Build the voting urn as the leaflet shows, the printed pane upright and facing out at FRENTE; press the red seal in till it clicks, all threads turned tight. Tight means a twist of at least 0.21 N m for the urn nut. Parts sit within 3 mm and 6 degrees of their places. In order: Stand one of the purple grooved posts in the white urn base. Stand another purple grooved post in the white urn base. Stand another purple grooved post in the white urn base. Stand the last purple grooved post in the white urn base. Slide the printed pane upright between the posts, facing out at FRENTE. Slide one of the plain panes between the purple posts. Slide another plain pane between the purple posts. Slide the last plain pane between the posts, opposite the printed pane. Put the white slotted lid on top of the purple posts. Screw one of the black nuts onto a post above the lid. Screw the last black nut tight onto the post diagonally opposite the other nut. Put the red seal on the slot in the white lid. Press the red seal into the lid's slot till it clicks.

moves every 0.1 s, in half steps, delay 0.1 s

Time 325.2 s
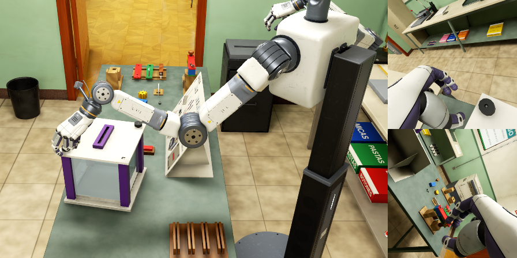C533 R596676747475590536405485472022t515528624i524565625m506566625r490541566l479539559e695674711 L402712551485599503567508574043t515482625i524424626m506425626r490460566l479461560e504703566

L473508561498472475500
L486524533498486487500
L497528509
hold
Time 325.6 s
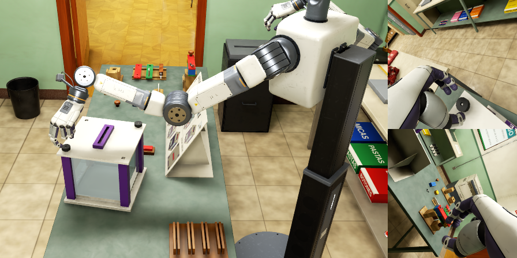C533 R596676747475590536405485472022t515528624i524565625m506566625r490541566l479539559e695674711 L398714561500600500554500584043t515482625i524424626m506425626r490460566l479461560e492689577

hold
hold
hold
hold
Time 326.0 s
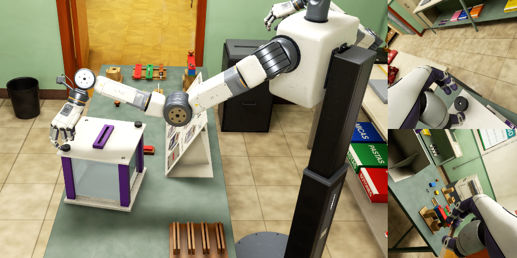C533 R596676747475590536405485472022t515528624i524565625m506566625r490541566l479539559e695674711 L398716561500600500554500584043t515482625i524424626m506425626r490460566l479461560e492689577

L500506500500494500500
L500512500500486500500
L501518502500476500500
L499522503500472500500
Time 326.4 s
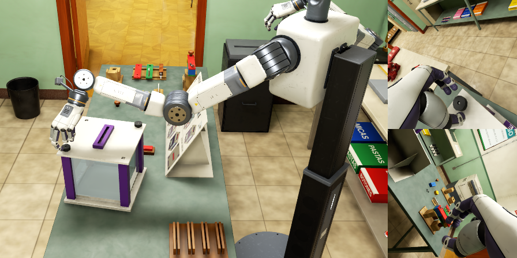C533 R596676747475590536405485472022t515528624i524565625m506566625r490541566l479539559e695674711 L398717561500600500551500586043t515482625i524424626m506425626r490460566l479461560e492689578

L499520503500474500500
L500516500500480500500
hold
hold
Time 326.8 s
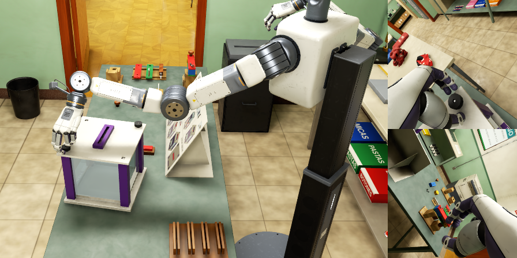C533 R596676747475590536405485472022t515528624i524565625m506566625r490541566l479539559e695674711 L398721561500600500535500594043t515482625i524424626m506425626r490460566l479461560e490685580

L500500500
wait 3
Lt500494500i500507500m500507500
Lt500495499i500503499m500503499
Lt501480496i499510498m500510497r500500498l500500498
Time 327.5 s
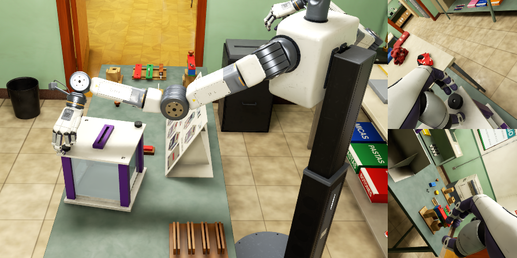C533 R596676747475590536405485472022t515528624i524565625m506566625r490541566l479539559e695674711 L398721561500600500534500594040t515481625i524425626m506426626r490460566l479461560e489685580

Lt500495500i500506500m500505500r500500499l501500500
Li500503501r499500500
L499500498498498501500t500499500i501500500m500500501r500500501l500500501
Lt502480493i499508497m500507496r500500499l500500499
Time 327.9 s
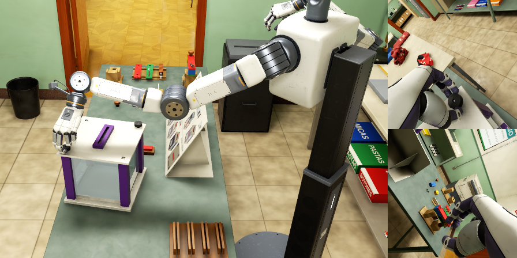C533 R596676747475590536405485472022t515528624i524565625m506566625r490541566l479539559e695674711 L398721561500600500534500594025t515473624i524433626m506433625r490460565l479461559e489685580

L500500500500500500500t504465484i498517493m500515492r500500497l500500497
Lt505460480i497520493m500518491
Lt506460479i497522492m499519491r500500497l501499497
Lm499520491r500500497
